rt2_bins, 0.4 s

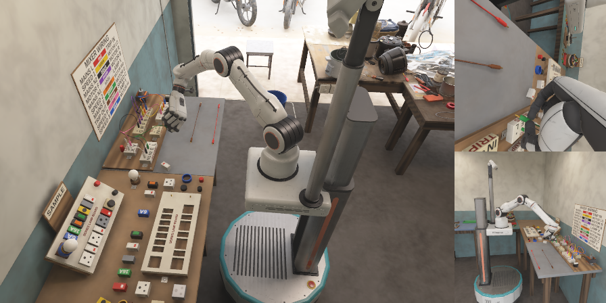R 618 -294 105, 65 32 -69, -57 80 -17, 0, tips 24 55 154, 27 78 156, 9 64 89, -14 61 80, -31 59 73. Base. Camera 186 869 1132, 7 -70 -71, -100 -9 0

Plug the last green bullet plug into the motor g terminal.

0 162 129 135 146 96 48 254 128 128 128 128 128 128 128 128 128 128 128 128 128 128 128 128 128 128
